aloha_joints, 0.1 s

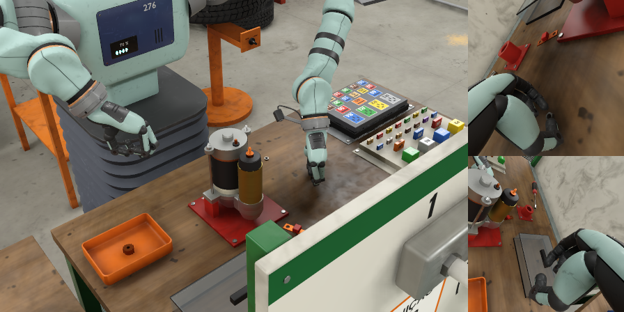R joints 128 88 -121 123 113 -41 23, 446 -219 252, 1 0 -100, 76 65 1, 6, tips 14 26 91, 15 53 92, 5 36 62. L joints 78 66 -103 111 42 -35 78, 473 196 0, 0 0 -100, -87 50 0, 8, tips 14 -25 90, 15 -54 92, 5 -37 62. Torso joints 278. Base. Camera 1133 -520 795, -64 48 -60, 62 79 -3
[1.358, 1.153, -1.803, 1.933, 0.737, -0.606, 1.355, 0.10, 0.014, -0.025, 0.090, 0.015, -0.054, 0.092, 0.005, -0.037, 0.062, 2.237, 1.543, -2.108, 2.145, 1.976, -0.720, 0.400, 0.07, 0.014, 0.026, 0.091, 0.015, 0.053, 0.092, 0.005, 0.036, 0.062, 0.278, 0.000, 0.000, 0.000]

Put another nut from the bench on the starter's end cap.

[1.358, 1.154, -1.803, 1.933, 0.737, -0.607, 1.355, 0.01, 0.014, -0.030, 0.090, 0.015, -0.048, 0.092, 0.005, -0.037, 0.062, 2.237, 1.543, -2.108, 2.145, 1.976, -0.720, 0.400, 0.07, 0.014, 0.026, 0.091, 0.015, 0.052, 0.092, 0.005, 0.037, 0.062, 0.278, 0.000, 0.000, 0.000]
